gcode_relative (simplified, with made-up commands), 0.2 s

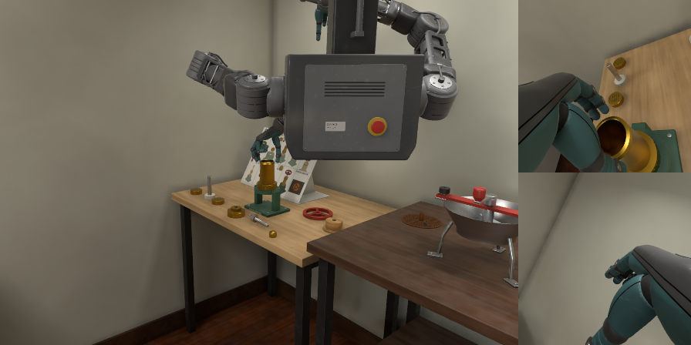R 517 14 694, 52 1 -85, 84 -19 51, 96, tips 15 -12 123, 21 106 124, 4 106 125, -13 107 122. L 454 210 212, 0 0 -100, -38 -92 0, 67, tips 16 -6 125, 24 -87 125, 6 -87 126, -10 -40 66. Base. Camera -1128 221 564, 97 1 -25, 1 -100 0

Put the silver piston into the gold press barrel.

T2 G91 G1 X-0.3 Y0.2 Z12.3
